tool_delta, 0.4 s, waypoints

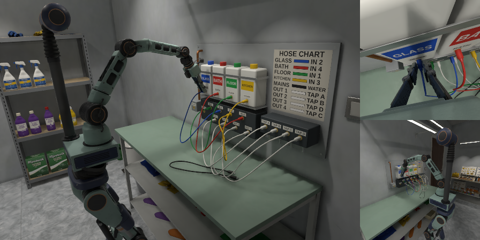R 126 330 1579, 43 87 26, 52 0 -85, 19. Base. Camera 700, -2 32 95, 100 6 0

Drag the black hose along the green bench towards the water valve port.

R496501491500499501509 B500500500
